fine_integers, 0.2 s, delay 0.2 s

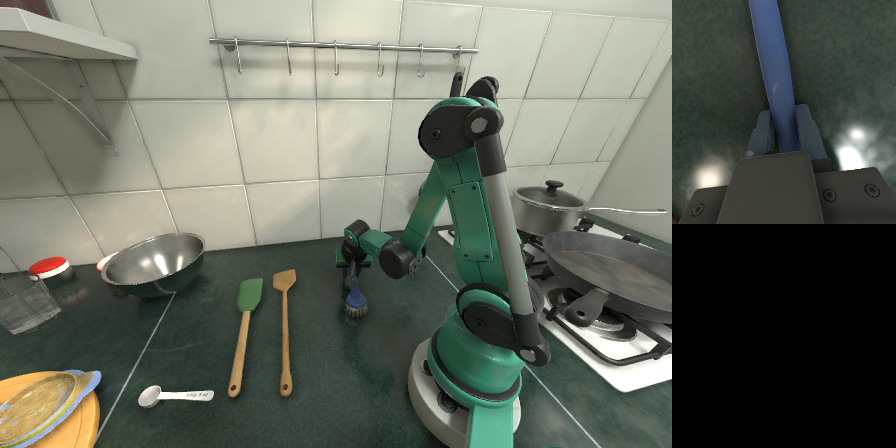R 271 -138 26, 26 -36 -90, -82 -58 0, 20. Camera 50 264 414, 48 -73 -48, -83 -55 0
27070,-13796,2640,25520,-13238,5966,1956

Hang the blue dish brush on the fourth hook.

27187,-13972,4540,25577,-13267,5858,0
